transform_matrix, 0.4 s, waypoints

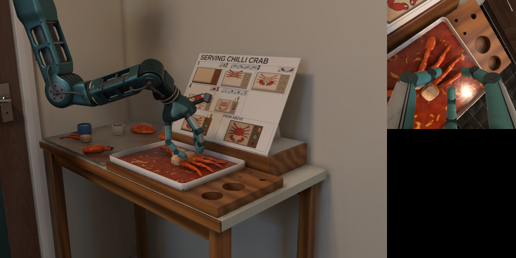R 415 -292 95, 20 -32 -93, -83 -56 2, 47, tips 0 -32 153, 27 16 152, -28 16 153. Base. Camera -179 -1226 434, 52 82 -25, 84 -54 -2
matrix: 0.521 -0.830 0.197 0.415 -0.765 -0.557 -0.323 -0.292 0.378 0.018 -0.926 0.095; gripper: 0.047; thumb: 0.000 -0.032 0.153; index: 0.027 0.016 0.152; middle: -0.028 0.016 0.153
base: 0.000 0.000 0.000

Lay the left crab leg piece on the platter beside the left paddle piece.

matrix: 0.480 -0.857 0.186 0.427 -0.787 -0.514 -0.340 -0.312 0.387 0.017 -0.922 0.095; index: 0.028 0.016 0.153; middle: -0.027 0.016 0.153
base: -0.025 -0.001 0.054
